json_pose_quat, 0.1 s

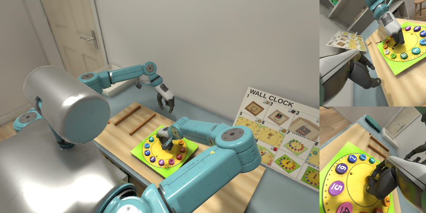R 478 -7 52, 0 0 -100, 31 95 0, 3, tips 17 34 106, 18 58 108, 6 45 63. L 626 101 125, 0 0 -100, -8 100 0, 19, tips 15 -23 124, 15 -71 125, 6 -43 74. Base. Camera -8 -421 801, 58 52 -62, 64 -77 -4
{"right": {"position": [0.478, -0.007, 0.052], "rotation": [0.000, -0.156, -0.988, 0.002], "gripper": 0.003, "thumb": [0.017, 0.034, 0.106], "index": [0.018, 0.058, 0.108], "middle": [0.006, 0.045, 0.063]}, "left": {"position": [0.626, 0.101, 0.125], "rotation": [0.000, 0.042, -0.999, 0.002], "gripper": 0.019, "thumb": [0.015, -0.023, 0.124], "index": [0.015, -0.071, 0.125], "middle": [0.006, -0.043, 0.074]}, "base": [0.000, 0.000, 0.000]}

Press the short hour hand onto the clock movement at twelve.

{"right": {"position": [0.477, -0.008, 0.051], "gripper": 0.000, "thumb": [0.019, 0.040, 0.103], "index": [0.020, 0.050, 0.104]}, "left": {"index": [0.015, -0.070, 0.125], "middle": [0.006, -0.044, 0.073]}}
